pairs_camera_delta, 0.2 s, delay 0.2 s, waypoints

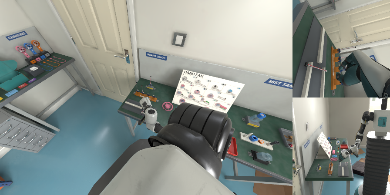R 4 45 818, 27 -3 96, -67 -72 17, 3, tips 15 34 124, 16 59 125, 6 44 74, -10 40 66, -21 39 60. Base. Head -48 52. Camera 1540, 0 -61 -79

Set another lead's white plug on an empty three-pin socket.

position x=-15 y=+28 z=+13 rotation rx=+7.0 ry=+5.6 rz=-23.6 grip=+1 thumb thumb_x=+0 thumb_y=+0 thumb_z=+0 index index_x=+0 index_y=-1 index_z=+0 middle middle_x=+0 middle_y=+0 middle_z=+0 ring ring_x=+0 ring_y=+0 ring_z=-1 little little_x=+0 little_y=+0 little_z=+0 | base forward=+0 left=+0 turn_left=+0.0
